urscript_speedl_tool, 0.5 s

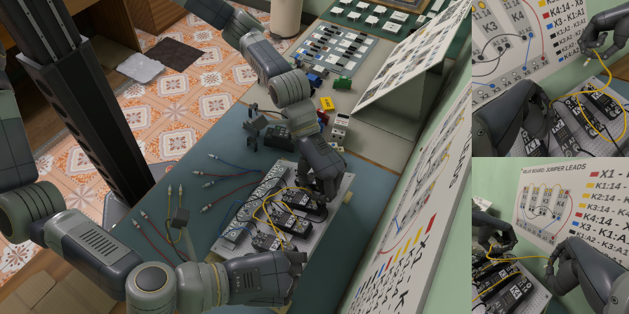R 68 545 181, 54 76 36, 84 -54 -12, 0, tips 18 39 107, 20 50 108, 6 45 63, -10 43 56, -22 42 51. L 136 591 318, -4 91 -41, -62 30 73, 0, tips 18 -38 105, 20 -49 106, 6 -44 69, -10 -41 62, -21 -39 56. Base. Camera 734, -4 80 59, 100 5 0

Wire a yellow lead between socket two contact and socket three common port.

speedl(in_tool([0.000, 0.000, -0.001, 0.00, 0.00, 0.00]), a=5) # right
rq_move(255) # right
set_thumb([0.000, 0.000, 0.000]) # right
set_index([0.000, 0.000, 0.000]) # right
set_middle([0.000, 0.000, 0.000]) # right
set_ring([0.000, 0.000, 0.000]) # right
set_little([0.000, 0.000, 0.000]) # right
speedl(in_tool([-0.007, 0.005, 0.009, 0.00, 0.00, 0.00]), a=5) # left
rq_move(255) # left
set_thumb([0.000, 0.000, 0.000]) # left
set_index([0.000, 0.000, 0.000]) # left
set_middle([0.000, 0.000, 0.000]) # left
set_ring([0.000, 0.000, 0.000]) # left
set_little([0.000, 0.000, 0.000]) # left
set_base([0.000, 0.000, 0.000])
